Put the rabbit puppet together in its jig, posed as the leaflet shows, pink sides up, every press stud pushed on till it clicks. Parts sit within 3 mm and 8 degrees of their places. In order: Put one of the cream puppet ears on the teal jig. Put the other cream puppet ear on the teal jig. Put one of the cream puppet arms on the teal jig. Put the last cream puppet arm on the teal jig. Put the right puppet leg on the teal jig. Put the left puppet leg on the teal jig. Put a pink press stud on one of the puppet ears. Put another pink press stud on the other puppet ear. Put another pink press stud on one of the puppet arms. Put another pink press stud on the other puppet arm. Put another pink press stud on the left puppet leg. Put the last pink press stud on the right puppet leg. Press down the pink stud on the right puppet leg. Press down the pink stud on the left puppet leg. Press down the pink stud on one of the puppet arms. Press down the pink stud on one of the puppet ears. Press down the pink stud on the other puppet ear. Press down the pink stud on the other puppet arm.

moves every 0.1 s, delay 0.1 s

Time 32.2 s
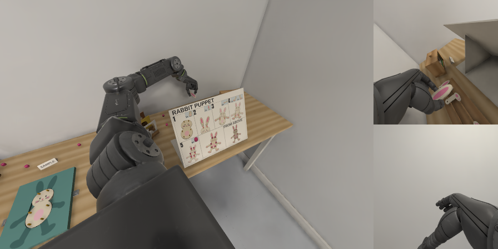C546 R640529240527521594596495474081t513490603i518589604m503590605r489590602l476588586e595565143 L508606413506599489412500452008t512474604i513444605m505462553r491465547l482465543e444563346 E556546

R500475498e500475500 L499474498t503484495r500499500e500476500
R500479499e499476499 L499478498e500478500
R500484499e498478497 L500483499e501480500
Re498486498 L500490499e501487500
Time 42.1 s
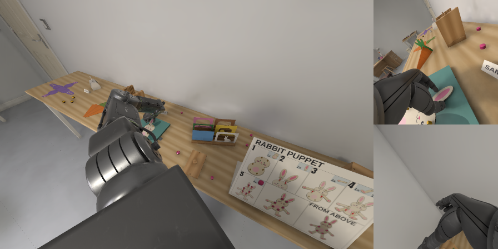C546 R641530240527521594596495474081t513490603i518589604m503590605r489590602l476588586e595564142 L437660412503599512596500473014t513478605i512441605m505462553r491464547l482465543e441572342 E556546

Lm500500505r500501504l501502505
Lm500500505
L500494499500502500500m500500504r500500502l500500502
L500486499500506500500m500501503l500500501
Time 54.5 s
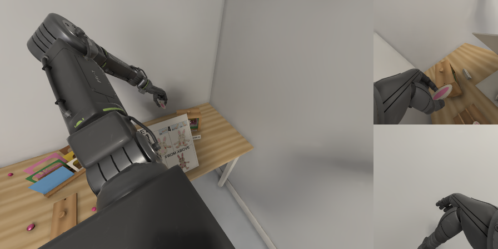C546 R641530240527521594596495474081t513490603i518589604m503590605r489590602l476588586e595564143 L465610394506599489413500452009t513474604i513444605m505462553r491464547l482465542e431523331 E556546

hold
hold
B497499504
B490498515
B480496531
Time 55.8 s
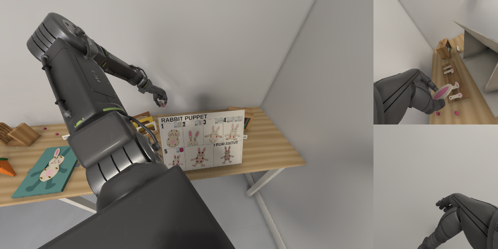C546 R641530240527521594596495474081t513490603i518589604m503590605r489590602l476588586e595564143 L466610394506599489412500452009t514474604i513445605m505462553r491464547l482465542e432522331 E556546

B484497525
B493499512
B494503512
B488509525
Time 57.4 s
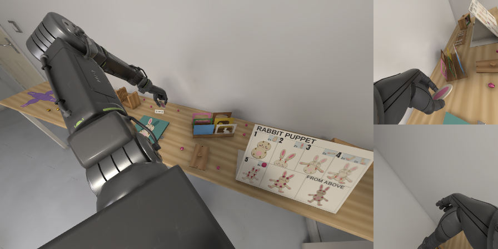C546 R641530240527521594596494473081t513490603i518589604m503590605r489590602l476588586e596564142 L466610393507599489412501452009t513474604i513444605m505462553r491464547l482465542e433522331 E556546

hold
hold
hold
hold
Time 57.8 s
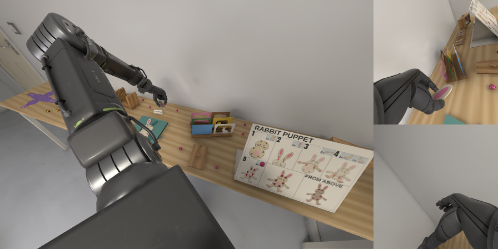C546 R640530240527521594596495474081t513490603i518589604m503590605r489590602l476588586e594564142 L465610394506599489412500452009t513474604i513444605m505462553r491464547l482465542e431522331 E556546

hold
hold
hold
hold
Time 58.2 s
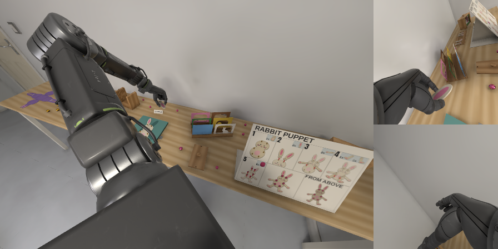C546 R641530240527521594596495474081t513490603i518589604m503590605r489590602l476588586e595564143 L465610394506599489412500452009t513474604i513444605m505462553r491464547l482465542e431522331 E556546

L498500499500499500500
L497503500500495500500
L495507502500489500500
L492514504500480500500
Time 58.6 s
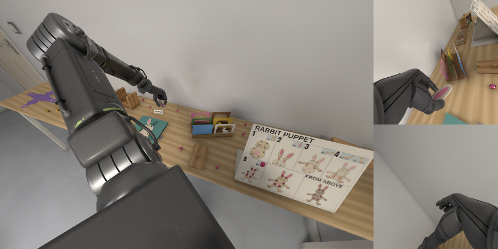C546 R641530240527521594596495474081t513490603i518589604m503590605r489590602l476588586e595564143 L465610394506599489414500449009t513474604i513444605m505462553r491464547l482465542e431522331 E556546

L488519506500472500500
L485524506500465500500
L483526507501461500500
L483528508501459501500
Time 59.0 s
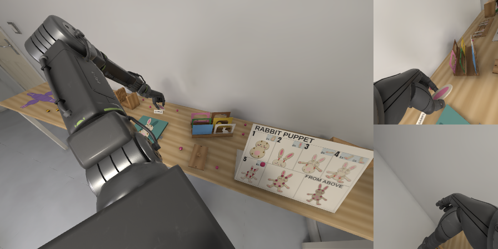C546 R641530240527521594596495474081t513490603i518589604m503590605r489590602l476588586e595564143 L461617396510599491433500425009t513474604i513444605m505462553r491464547l482465542e430523331 E556546

L483528508501459501500
L483529508500459501500
L483529508500458500500
L483529508500458500500
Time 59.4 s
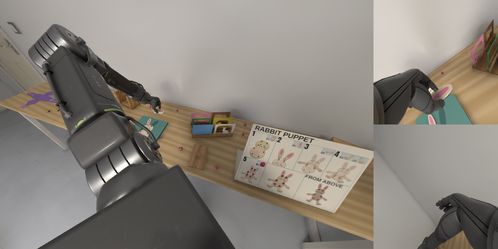C546 R641530240527521594596495474081t513490603i518589604m503590605r489590602l476588586e595564143 L456626400512599497473500404009t513474604i513444605m505462553r491464547l482465542e429527331 E556546

L483529508500458501500
L483529508500459501500
L484528508500459501500
L484528509501458501500
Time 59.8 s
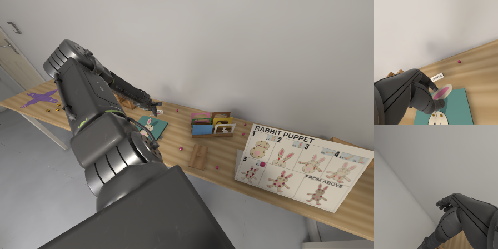C546 R641530240527521594596495474081t513490603i518589604m503590605r489590602l476588586e595564143 L451636403513599502520499402009t513474604i513444605m505462553r491464547l482465542e428535334 E556546

L484528509501458501500
L484528509501459501500
L485527508500461500500
L488523507500466500500
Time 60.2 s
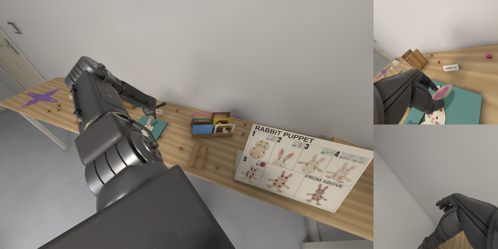C546 R641530240527521594596495474081t513490603i518589604m503590605r489590602l476588586e595564143 L445645406510599508561500421009t513474604i513444605m505462553r491464547l482465542e430545338 E556546

L490519505500472500500
L494513503500481501500
L496507501500488501500
L498503500
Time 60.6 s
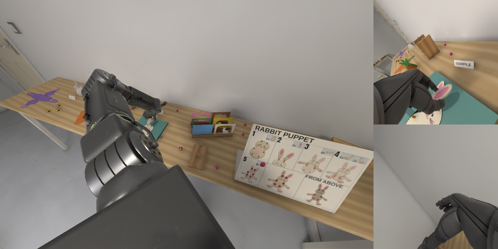C546 R641530240527521594596495474081t513490603i518589604m503590605r489590602l476588586e595564142 L442651408508599510581500441009t513474604i513444605m505462553r491464547l482465542e434555341 E556546

hold
hold
hold
hold
L500505499
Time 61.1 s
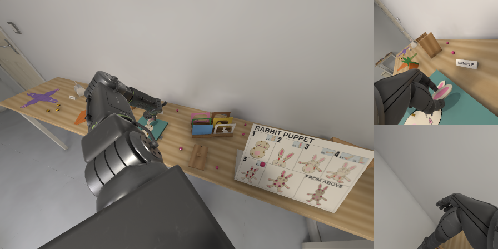C546 R641530240527521594596495474081t513490603i518589604m503590605r489590602l476588586e595564142 L442652408506599510584500446009t513474604i513444605m505462553r491464547l482465542e435556341 E556546

L501511499
L501517499501501500500
L502518499
L501515499
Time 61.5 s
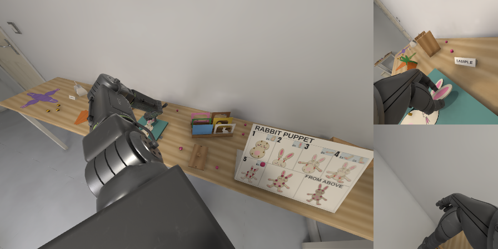C546 R641530240527521594596495474081t513490603i518589604m503590605r489590602l476588586e595564142 L442655408506599510584500445009t513474604i513444605m505462553r491464547l482465542e436559341 E556546

L501511498
L500507498
hold
L499501499
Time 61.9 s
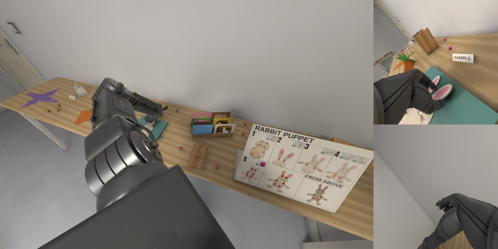C546 R641530240527521594596495474081t513490603i518589604m503590605r489590602l476588586e595564142 L443659408506599511583500445009t513474604i513444605m505462553r491464547l482465542e437562342 E556546

L499500500
L500500500
L501500500
L501500499
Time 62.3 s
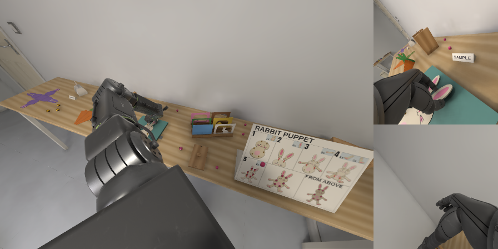C546 R641530240527521594596495474081t513490603i518589604m503590605r489590602l476588586e595564142 L443660408506599511583501445009t513474604i513445605m505462553r491464547l482465542e437563342 E556546

L501500498t502485495i502517494
L500500498
L499500498
L498500499
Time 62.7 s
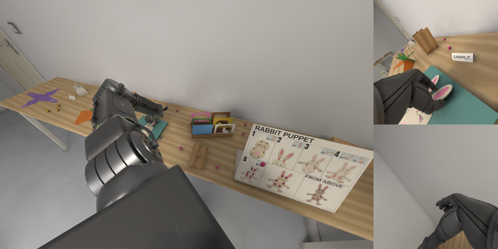C546 R641530240527521594596495474081t513490603i518589604m503590605r489590602l476588586e595564142 L443660408506599511583501445009t514475604i513445605m505462553r491464547l482465542e437563342 E556546

L498501500
L499501500
hold
hold
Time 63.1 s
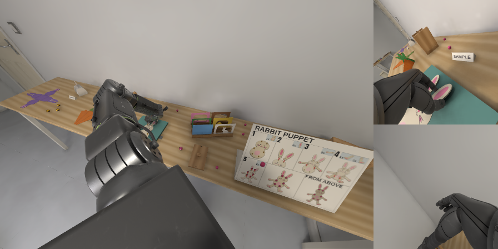C546 R641530240527521594596495474081t513490603i518589604m503590605r489590602l476588586e595564142 L443661408506599511583500445009t514475604i513445605m505462553r491464547l482465542e437563342 E556546

L500499499
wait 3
Lt500492498i501508498
Lt500499500i500501500
Lt500501500i500499500
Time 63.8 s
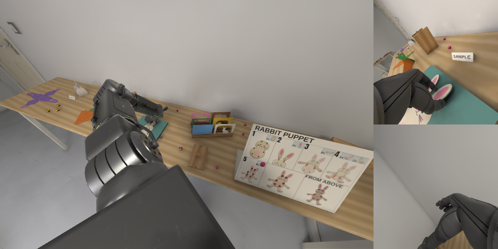C546 R641530240527521594596495474081t513490603i518589604m503590605r489590602l476588586e595564142 L443661408506599511583501445009t514475605i512445605m505462553r491464547l482465542e437564342 E556546

Lt500502500i500499500
Lt500502500i500498500
Lt500503500i500498500
Lt499507500i500495500m500501504r500501503l500501501
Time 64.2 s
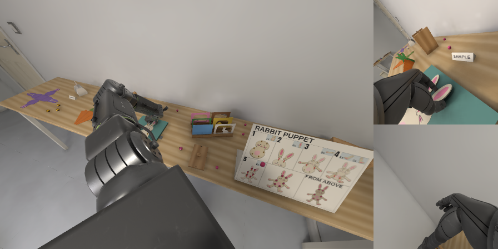C546 R641530240527521594596495474081t513490603i518589604m503590605r489590602l476588586e595564142 L443661408506599511583501445013t514477605i512442605m505462553r491464547l482465542e437564342 E556546

Lt499508500i500497500m500500505l500501504
Lm500500505r500501506
Lm500500505l501501505
L500493499500502500500t499498500i500501500m500501505r500501505l501501505
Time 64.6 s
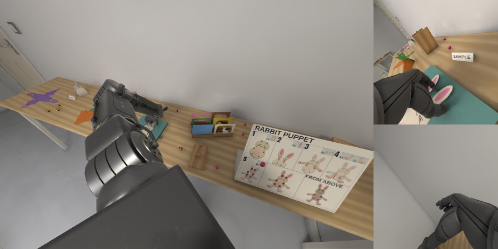C546 R641530240527521594596495474081t513490603i518589604m503590605r489590602l476588586e595564142 L443661408506599511583501445021t513484605i512439605m505463557r491465550l482466546e437564342 E556546

L500481499500505499500t500491499i501506499m500501503l501501503
L499464499500513499500t501486498i502511498m500500499r500500499l500500499
L498446499501523499500t501482496i502516496m500500497l501500498
L498432499502532498500t500501500i500498500m500500501r500500501l500500501
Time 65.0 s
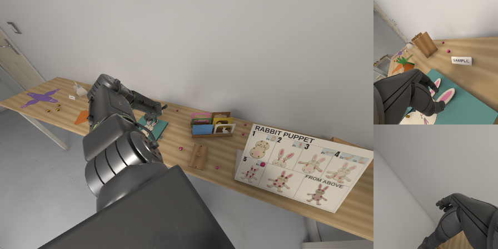C546 R641530240527521594596495474081t513490603i518589604m503590605r489590602l476588586e595564142 L443654408508599510579500438007t513475603i514447604m506463560r491466554l482467549e435559341 E556546

L498424499502537498500t499507502i498493502r500500502
L499420498501539497500m500500502l500500501
L498419498500540497500i499497501m500500501
L498423498500539497500
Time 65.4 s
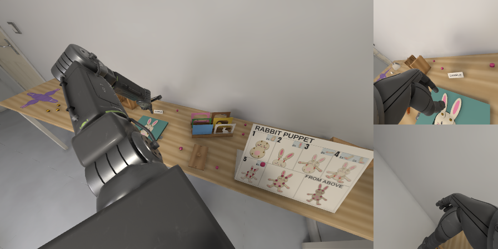C546 R641530240527521594596495474081t513490603i518589604m503590605r489590602l476588586e595564143 L442634408512599508553500415012t513477604i513443605m506464562r491466555l482468550e429537335 E556546

L499430501502535497500e552430498
L502437503503531497500e566443507
L506441502502531497500e561459507
L508440498500535497500e543471501
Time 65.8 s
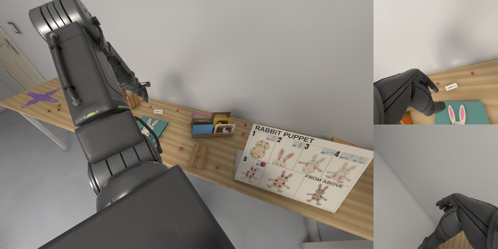C546 R641530240527521594596495473081t513490603i518589604m503590605r489590602l476588586e595564143 L442608409518598503513501401013t512479605i512442605m506464562r491466555l482468550e440515332 E556546

L513443490499539497500
L522449478498541497500
L530469470498542498500
L533499469498542498500
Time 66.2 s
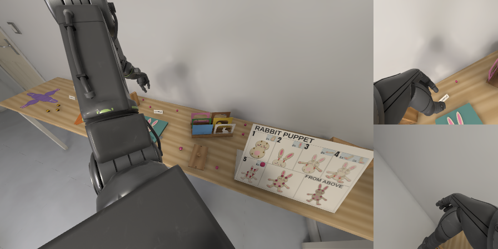C546 R640530240527521594596495474081t513490603i518589604m503590605r489590602l476588586e595564142 L447591405520598494470500404013t512479605i512442605m506464562r491466555l482468550e451506331 E556546

L529527474498542497500
L519547483498540497500
L510552492498535497500
L504546496499524498500
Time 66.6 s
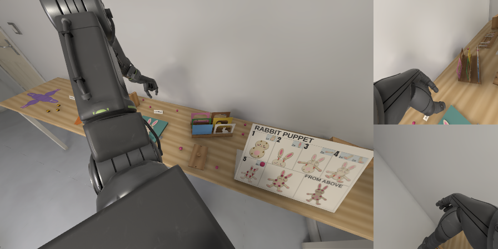C546 R641531240527521594596495474081t513490603i518589604m503590605r489590602l476588586e594564143 L455597398517597485435499424013t512479605i512442605m506464562r491466555l482468550e447509333 E556546

L501533498500514499500
L500517498
hold
hold
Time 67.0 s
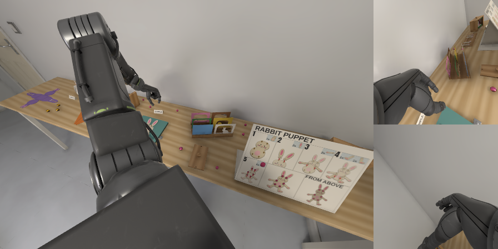C546 R641530240527521594596495474081t513490603i518589604m503590605r489590602l476588586e595564142 L457609396515597480420500440013t512479605i512442605m506464562r491466555l482468550e444521338 E556546

L500500498500500500500
hold
hold
L499499499
B501500497
